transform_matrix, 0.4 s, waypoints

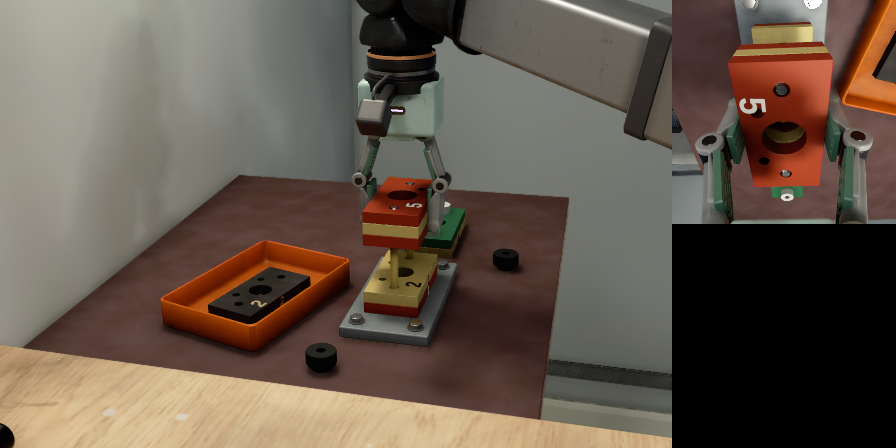R 675 -401 99, 0 0 -100, 100 2 0, 53. Base. Camera 490 371 399, 29 -89 -36, -95 -30 -3
matrix: -0.018 1.000 -0.001 0.675 1.000 0.018 0.000 -0.401 0.000 -0.001 -1.000 0.099; gripper: 0.053
base: 0.000 0.000 0.000

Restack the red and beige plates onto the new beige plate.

matrix: -0.018 1.000 -0.002 0.675 1.000 0.018 0.000 -0.401 0.000 -0.002 -1.000 0.087; gripper: 0.039
